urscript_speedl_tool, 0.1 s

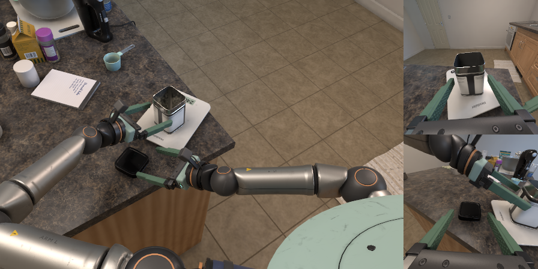R -84 758 452, -80 42 43, 48 0 88, 80. L -78 725 591, 64 37 67, 72 -1 -69, 80. Camera 822, 5 81 59, 100 -7 0

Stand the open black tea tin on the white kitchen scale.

speedl(in_tool([0.103, 0.000, -0.081, 0.00, 0.00, 0.00]), a=5) # right
rq_move(0) # right
speedl(in_tool([0.059, 0.001, -0.155, 0.00, 0.00, 0.00]), a=5) # left
rq_move(0) # left
